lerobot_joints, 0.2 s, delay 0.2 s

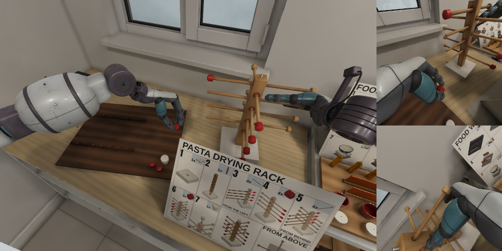R joints 95 62 -86 122 32 -48 160, 740 -138 286, 45 80 -38, 66 -59 -46, 119, tips 22 -13 152, 30 130 153, 6 130 155. L joints 59 61 -44 113 79 -56 24, 632 210 168, -23 -38 -90, -92 39 8, 12, tips 21 -42 153, 34 -75 155, 8 -72 155. Torso joints 483. Base. Head 17 48. Camera 190 23 685, 64 19 -74, 29 -96 0
{"right_j1.pos": 95.4, "right_j2.pos": 61.6, "right_j3.pos": -86.2, "right_j4.pos": 122.3, "right_j5.pos": 31.6, "right_j6.pos": -47.9, "right_j7.pos": 159.9, "right_grip.pos": 100, "right_thumb_x.pos": 21.7, "right_thumb_y.pos": -13.4, "right_thumb_z.pos": 151.6, "right_index_x.pos": 29.8, "right_index_y.pos": 129.8, "right_index_z.pos": 153.4, "right_middle_x.pos": 5.8, "right_middle_y.pos": 130.1, "right_middle_z.pos": 154.6, "left_j1.pos": 59.1, "left_j2.pos": 61.4, "left_j3.pos": -44.4, "left_j4.pos": 112.9, "left_j5.pos": 79.1, "left_j6.pos": -56.1, "left_j7.pos": 24.3, "left_grip.pos": 10, "left_thumb_x.pos": 21.3, "left_thumb_y.pos": -41.6, "left_thumb_z.pos": 153.3, "left_index_x.pos": 34.4, "left_index_y.pos": -74.8, "left_index_z.pos": 155.3, "left_middle_x.pos": 8.4, "left_middle_y.pos": -72.3, "left_middle_z.pos": 154.6, "t1.pos": 483.1, "forward.pos": 0.0, "left.pos": 0.0, "turn_left.pos": 0.0, "pan.pos": 16.7, "tilt.pos": 47.8}

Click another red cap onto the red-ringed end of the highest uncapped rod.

{"right_j1.pos": 95.4, "right_j2.pos": 61.7, "right_j3.pos": -86.1, "right_j4.pos": 122.4, "right_j5.pos": 31.7, "right_j6.pos": -48.0, "right_j7.pos": 159.9, "right_grip.pos": 100, "right_thumb_x.pos": 22.0, "right_thumb_y.pos": -13.5, "right_thumb_z.pos": 151.7, "right_index_x.pos": 29.5, "right_index_y.pos": 129.9, "right_index_z.pos": 153.5, "right_middle_x.pos": 5.5, "right_middle_y.pos": 129.6, "right_middle_z.pos": 154.3, "left_j1.pos": 59.6, "left_j2.pos": 61.0, "left_j3.pos": -40.2, "left_j4.pos": 109.4, "left_j5.pos": 91.7, "left_j6.pos": -55.2, "left_j7.pos": 42.0, "left_grip.pos": 0, "left_thumb_x.pos": 23.3, "left_thumb_y.pos": -53.2, "left_thumb_z.pos": 150.3, "left_index_x.pos": 33.0, "left_index_y.pos": -66.9, "left_index_z.pos": 152.3, "left_middle_x.pos": 9.0, "left_middle_y.pos": -69.5, "left_middle_z.pos": 153.2, "t1.pos": 482.7, "forward.pos": 0.0, "left.pos": -0.1, "turn_left.pos": 0.0, "pan.pos": 16.6, "tilt.pos": 47.8}
